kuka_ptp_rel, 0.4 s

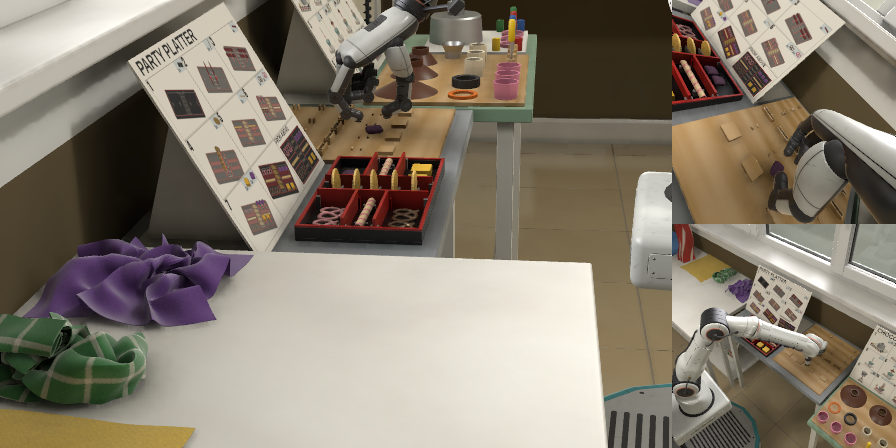R joints 31 25 98 31 56 -106, 637 -194 762, 1 0 -100, 85 52 0, 17, tips 24 40 154, 25 94 157, 9 62 105, -14 57 94, -30 56 84. Torso joints 316. Base. Camera 168 1582 1266, 27 -89 -35, -96 -28 -4

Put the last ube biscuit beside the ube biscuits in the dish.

PTP_REL {A1 0.18, A2 0.64, A3 1.90, A4 3.45, A5 -3.51, A6 -0.04}
GRIP(16.5)
